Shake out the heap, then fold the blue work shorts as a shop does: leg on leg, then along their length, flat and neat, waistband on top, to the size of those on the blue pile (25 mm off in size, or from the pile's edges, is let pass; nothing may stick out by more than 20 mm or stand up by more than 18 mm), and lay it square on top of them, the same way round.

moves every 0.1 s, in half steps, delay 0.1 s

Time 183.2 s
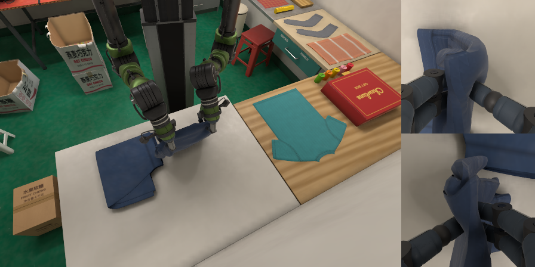C560 R476663331496600505436493577004t500491641i512511644m488513645e428638413 L515663352497600506548507412003t500508641i512488645m488487645e533638440

R500444500e501446498 L501446503e498446499
R499444502e501446498 L502446501e499446497
R499448502e500446500 L502450501e500446500
R497446501e501446498 L502448501e500446500
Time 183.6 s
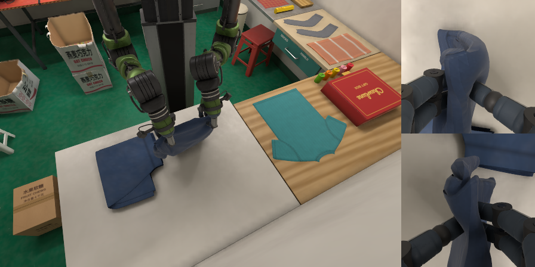C560 R476654331496600505436493577004t500491641i512511644m488513645e428629413 L515654352497600506548507412003t500508641i512488645m488487645e533629440

R498446499e501446498 L501446503e500446500
R500444500e501446498 L501446503e500446500
R500444500e501446498 L501444503e499446497
R499444502e501446498 L503446502e499446497
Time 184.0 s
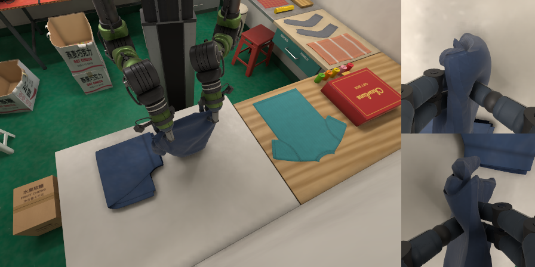C560 R476645331496600505436493577004t500491641i512511644m488513645e428620413 L515645352497600506548507412003t500508641i512488645m488487645e533620441

R499450502e500446500 L503452502e500446500
R499460502e498448503 L502462501e501448503
R499474502e499462502 L501476503e501462503
hold
